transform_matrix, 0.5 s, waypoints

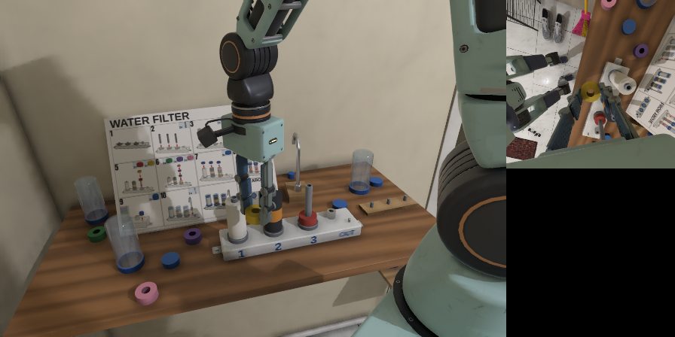R 375 9 1019, 1 1 -100, 100 2 1, 39. Base. Camera 0 336 1367, 67 -58 -47, -68 -74 -5
matrix: -0.023 1.000 0.008 0.375 1.000 0.023 0.007 0.009 0.007 0.009 -1.000 1.019; gripper: 0.039
base: 0.000 0.000 0.000

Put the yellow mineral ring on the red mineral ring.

matrix: 0.026 1.000 0.000 0.380 1.000 -0.026 -0.005 -0.115 -0.005 0.000 -1.000 1.042; gripper: 0.033
